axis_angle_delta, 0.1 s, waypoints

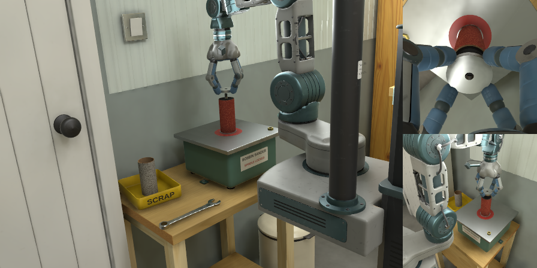R 517 -66 305, 0 0 -100, 100 0 0, 51, tips 0 -35 157, 34 0 157, 0 35 157, -36 0 157. Camera -452 820 566, 75 -59 -30, -64 -77 -8

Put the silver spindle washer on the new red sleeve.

position: -0.2 0.1 -2.0; rotation: 0.83 0.40 0.38 0.4; gripper: 3.6; thumb: 0.0 0.9 -0.3; index: -1.5 0.0 -0.5; middle: 0.0 -1.5 -0.5; ring: 1.5 0.0 -0.6
